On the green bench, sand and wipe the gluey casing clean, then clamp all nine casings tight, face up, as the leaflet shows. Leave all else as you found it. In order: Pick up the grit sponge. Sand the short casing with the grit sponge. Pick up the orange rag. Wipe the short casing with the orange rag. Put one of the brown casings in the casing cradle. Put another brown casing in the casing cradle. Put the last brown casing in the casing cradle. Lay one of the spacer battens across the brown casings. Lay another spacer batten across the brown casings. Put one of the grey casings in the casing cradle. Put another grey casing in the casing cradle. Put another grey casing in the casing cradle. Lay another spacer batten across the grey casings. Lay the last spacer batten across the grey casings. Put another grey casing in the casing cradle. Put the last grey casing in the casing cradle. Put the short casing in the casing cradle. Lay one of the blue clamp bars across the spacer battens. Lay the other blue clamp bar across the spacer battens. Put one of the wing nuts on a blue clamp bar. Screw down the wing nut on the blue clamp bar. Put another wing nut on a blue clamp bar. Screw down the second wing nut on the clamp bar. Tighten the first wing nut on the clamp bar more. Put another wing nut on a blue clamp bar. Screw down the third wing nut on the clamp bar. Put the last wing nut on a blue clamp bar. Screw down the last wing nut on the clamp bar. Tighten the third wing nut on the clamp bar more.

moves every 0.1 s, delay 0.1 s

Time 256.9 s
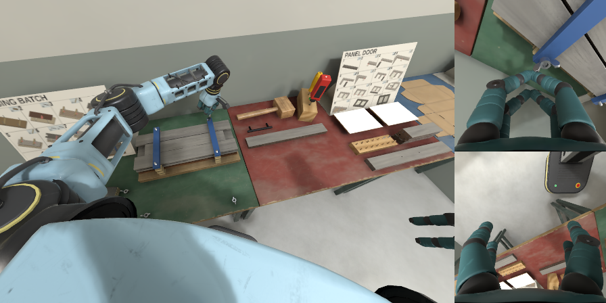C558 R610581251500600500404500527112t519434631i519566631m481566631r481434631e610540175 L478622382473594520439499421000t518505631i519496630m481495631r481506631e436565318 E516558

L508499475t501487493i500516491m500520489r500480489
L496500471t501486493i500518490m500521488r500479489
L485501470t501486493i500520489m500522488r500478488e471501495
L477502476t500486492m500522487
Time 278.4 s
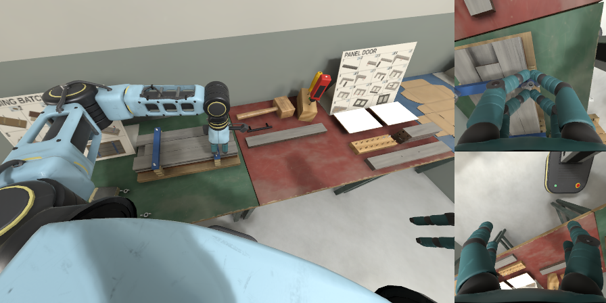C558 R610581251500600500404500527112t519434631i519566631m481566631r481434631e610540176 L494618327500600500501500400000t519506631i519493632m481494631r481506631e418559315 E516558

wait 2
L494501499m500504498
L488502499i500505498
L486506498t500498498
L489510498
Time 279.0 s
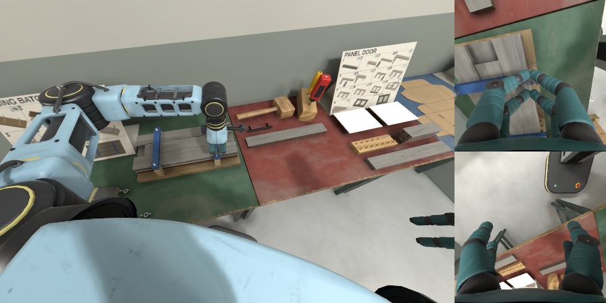C558 R610581251500600500404500527112t519434631i519566631m481566631r481434631e610540176 L491618327500600500501500400000t519506631i519493631m481494631r481506631e416559314 E516558

L493513499
L497513500500503501500
L499509500500522500500i500504498r500496498
L499505499500544500500
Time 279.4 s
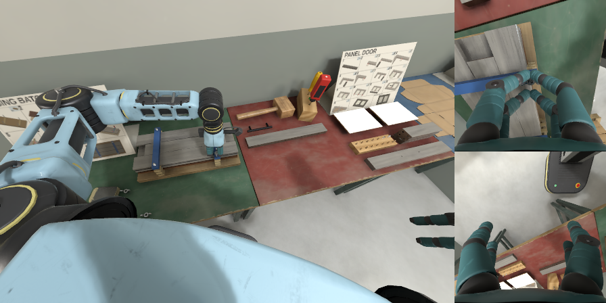C558 R610581251500600500404500527112t519434631i519566631m481566631r481434631e610540176 L489623327500600500499500400000t519506630i519494631m481494631r481506631e415560313 E516558

L499501499500560500500e500495501
L499500499500566500500
L499499499500567500500
L499500499500567500500
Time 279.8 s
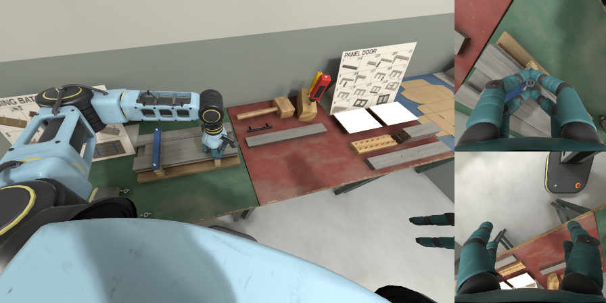C558 R610581251500600500404500527112t519434631i519566631m481566631r481434631e610540176 L489624327500600500435500424000t519506630i519493631m481494631r481506631e415560313 E516558

L499500499500567500500t500488494i500519489m500519489r500481489e502494502
L499500499500567500500t500478486i500533476m500532476r500468476
L499500500500568500500t500473482i500538468m500538468r500462468
L499500500500568500500r500463469
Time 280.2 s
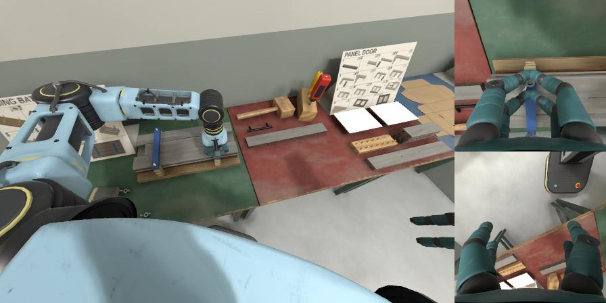C558 R610581251500600500404500527112t519434631i519566631m481566631r481434631e610540176 L489623327500600500400500494000t519504629i519495630m481495630r481505629e415558314 E516558

L499499500500568500500i500538469m500537469
L499499499500567500500e501495501
L499500499500567500500m500538469
L499500499500567500500i500539468
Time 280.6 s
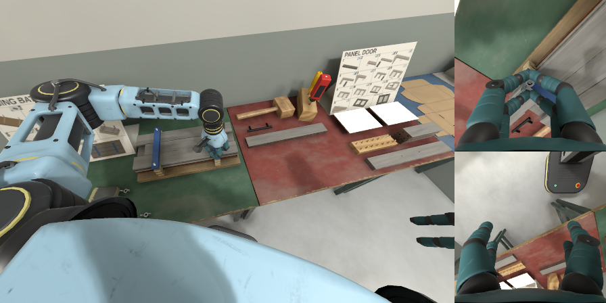C558 R610581251500600500404500527112t519434631i519566631m481566631r481434631e610540176 L489623327500600500427500568000t519504629i519495630m481495630r481505629e415557314 E516558

L499500499500568500500
L499500499500568500500e500495501
L499500499500568500500
L499500499500567500500r500463470
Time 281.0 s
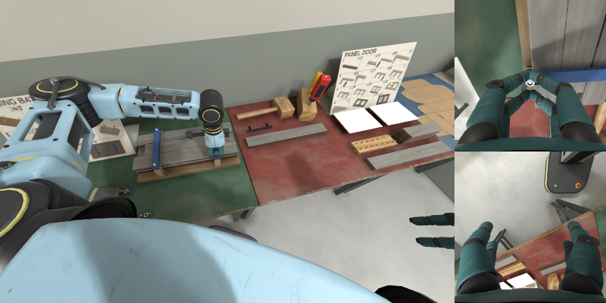C558 R610581251500600500404500527112t519434631i519566631m481566631r481434631e610540176 L489623327500600500499500600000t519504629i519495630m481495630r481505629e415555314 E516558

L499500500500567500500
L499500500500564500500e501496501
L499500500501545499500
hold
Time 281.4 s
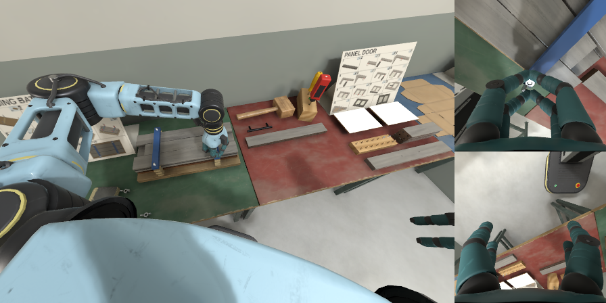C558 R610581251500600500404500527112t519434631i519566631m481566631r481434631e610540176 L490623327499600500570501572000t519504629i519495630m481496630r481505630e416554314 E516558

L498500499500507500500
Lt500479488i500533476m500532477r500468477
Lt500484492i500526484m500525485r500475485
L499499500500498500500t500487494i500522488m500520488r500479488
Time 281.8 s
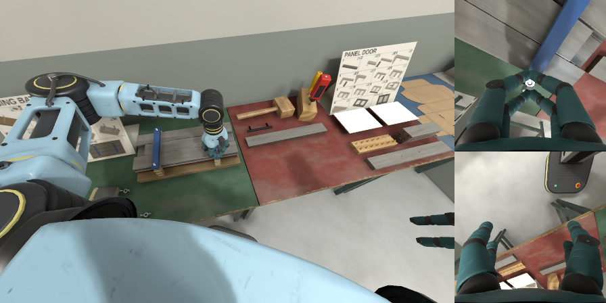C558 R610581251500600500404500527112t519434631i519566631m481566631r481434631e610540176 L489623327499600500578501563000t519504629i519495630m481496630r481505630e415554314 E516558

L499495499501489500500t500491496i500517492m500515492r500484492
L499490499501476500500t500499499i500505497m500504497r500495497
L499486499500461500500t500505501i500497500m500496501r500503501
L499485500500450499500t500501501i500501500m500500501r500500501e497495499
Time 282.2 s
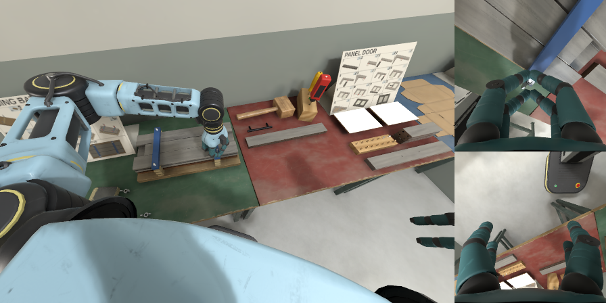C558 R610581251500600500404500527112t519434631i519566631m481566631r481434631e610540176 L489621327499600500566500575000t519506630i519494631m481494630r481506630e416553314 E516558

L499489500500441499500t500493497i500511495m500511495r500490495e500495500
L499494499500435500500t499483491i500526485m500526485r500475485
L499498499500431500500t499480489i500529481m500529481r500471481
L499499499500430500500t500488494i500520489m500520489r500481489
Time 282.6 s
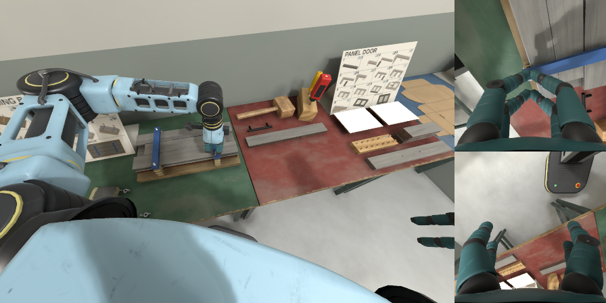C558 R610580251500600500404500527112t519434631i519566631m481566631r481434631e610540176 L489617327500600500501500600000t519505630i519495630m481495630r481505630e415551314 E516558

L499500499500429500500t500495498i500510495m500510495r500491495
L499500499500429500500t500501500i500502499m500502499r500499499e501503500
L499500500500429500500m500501499
L499500500500430500500i500502498
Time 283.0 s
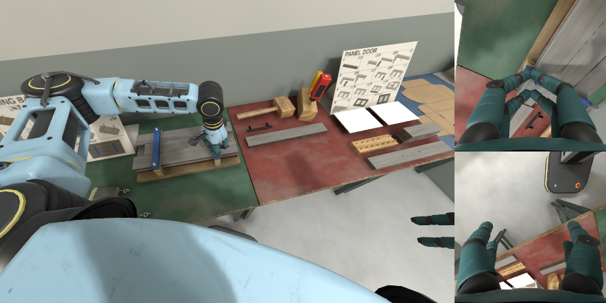C558 R610580251500600500404500527112t519434631i519566631m481566631r481434631e610541176 L489618327499600500426499567000t519507630i519494631m481494631r481507630e415553314 E516558

L499500499500430499500e501501500
L499499499500430499500
L499499499500429499500
L499499499500429500500
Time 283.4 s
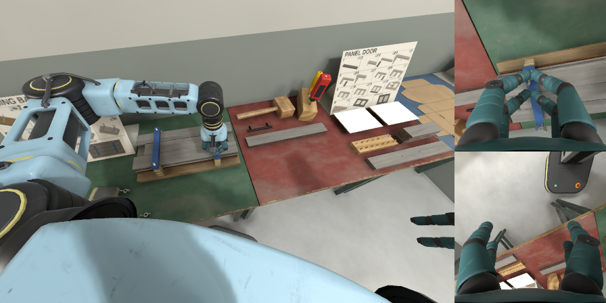C558 R610580251500600500404500527112t519434631i519566631m481566631r481434631e610540176 L489617327500600500401500489000t519507630i519494630m481494631r481507630e415554314 E516558

L499500499500429500500i500503499
L499500500500433500500e501501500
L499500500500453500500
hold
